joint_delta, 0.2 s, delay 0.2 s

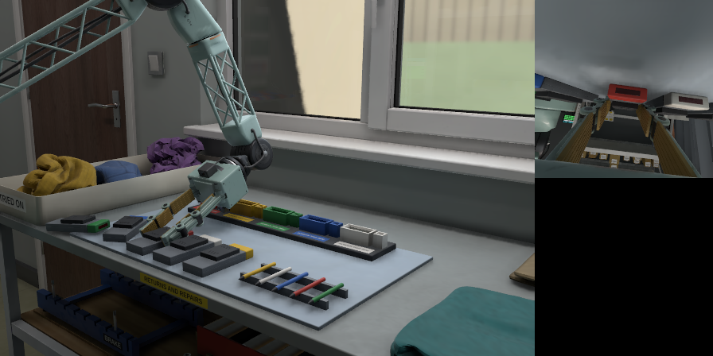R joints 33 54 105 -31 84 -12, 360 -425 35, -91 -1 -40, 1 -100 0, 64. Torso joints 19. Base. Camera -414 -1410 439, 74 64 -22, 65 -76 0

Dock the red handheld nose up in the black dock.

R500500500500500500480 B500500500
